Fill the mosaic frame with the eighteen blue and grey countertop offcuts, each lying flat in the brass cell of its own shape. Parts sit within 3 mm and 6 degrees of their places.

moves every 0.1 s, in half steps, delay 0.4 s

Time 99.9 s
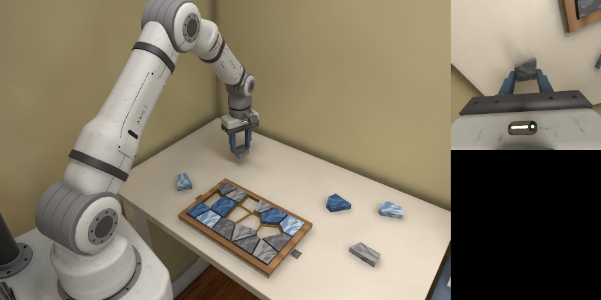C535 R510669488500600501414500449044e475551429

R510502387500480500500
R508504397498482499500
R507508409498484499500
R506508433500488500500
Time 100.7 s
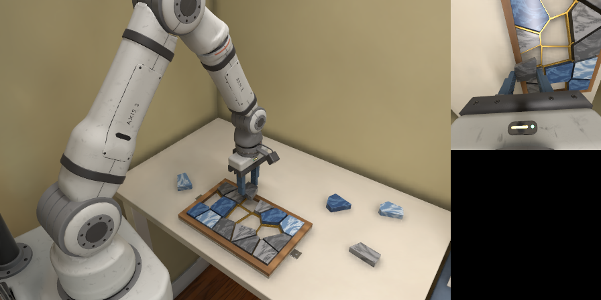C535 R514671441500600500431500427044e479535406

hold
R500500500
R500504500
R500510500500498500500
R500516500
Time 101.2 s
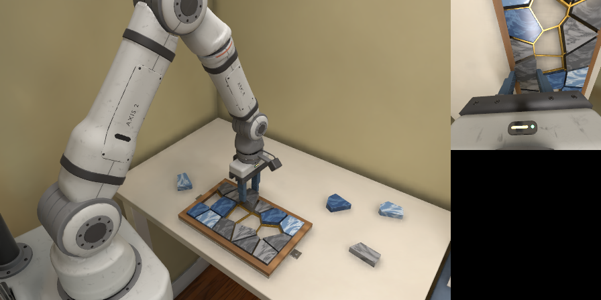C535 R514671437500600500433500426044e480534403

R500516500
R500516500
R500514500
R500510500
R500506500500500500510
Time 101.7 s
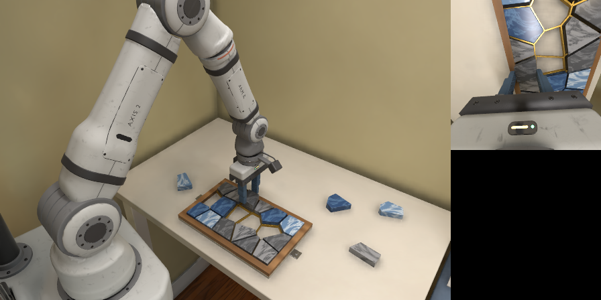C535 R514674437500600500433500426044e481535405

R498502499500500500506
hold
hold
R500498500
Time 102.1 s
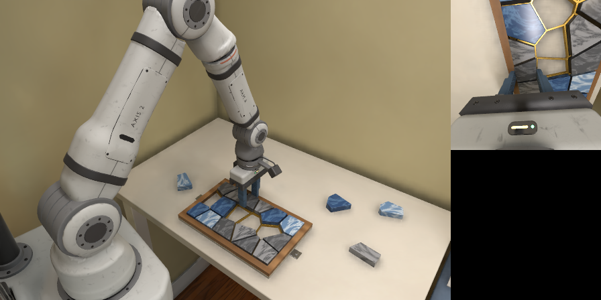C535 R514677438500600500433500426044e483537406

R501490498
R503480499
R513476499500494500500
R530480500500486500518
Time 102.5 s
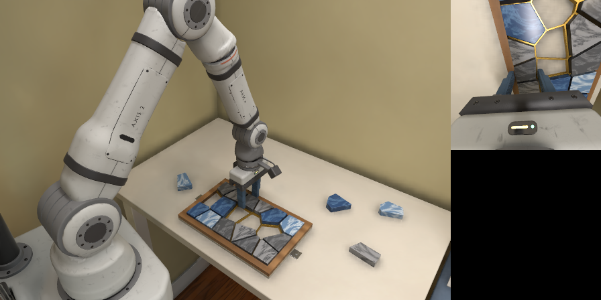C535 R514677437500600500433500426050e483537406

R558486502500476500500
R580488502500466500500
R598492501500458500500
R607498501500454500500
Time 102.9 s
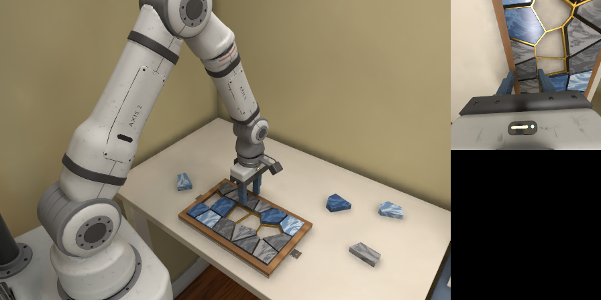C535 R515674437500600500435500424050e482535405

R611500501498452499500
R613500502499452497500
R611502501501452498500
R609504500500452500500
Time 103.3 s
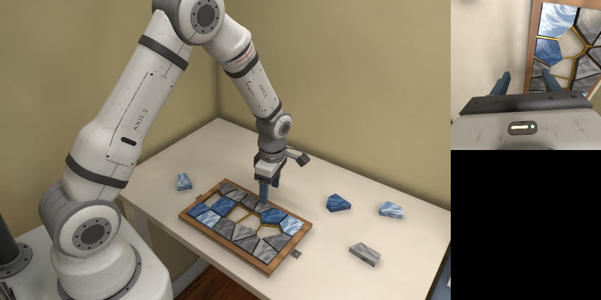C535 R535671438500600500459500409068e492541403

R602508501500456500500
R589510502501462498500
R563510501501472498500
R539508500501482498500
